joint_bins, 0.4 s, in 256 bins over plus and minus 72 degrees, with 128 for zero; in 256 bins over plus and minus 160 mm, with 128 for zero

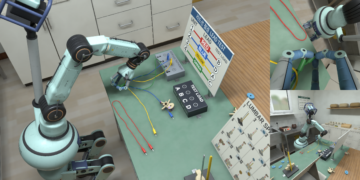R joints -7 17 94 0 100 -117, 330 44 66, -70 -7 -71, -43 84 34, 7, tips 0 -13 132, 8 5 130, -11 7 133. Torso joints 51. Base. Camera 178 -1123 1322, 15 65 -74, 94 -32 -10

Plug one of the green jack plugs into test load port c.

127 114 151 124 105 123 0 128 130 126 125 126 126 131 126 125 128 128 128 128
